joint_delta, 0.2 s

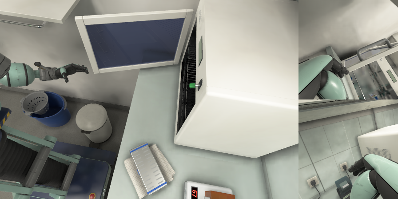R joints 59 69 -21 139 -129 88 -70, 500 -290 381, 66 47 -58, 68 -71 19, 96, tips 15 -12 123, 21 106 124, 4 106 125, -13 107 122. L joints -62 2 40 113 -5 51 141, 169 438 50, 81 -53 26, -55 -84 0, 95, tips 15 8 124, 21 -101 126, 4 -102 126, -12 -103 121. Torso joints 415. Camera 592 -46 723, -4 52 -85, 99 16 6

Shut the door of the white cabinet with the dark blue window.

R499501500500500499500500 L521543519463519497514501t500500500i500499500r500500500
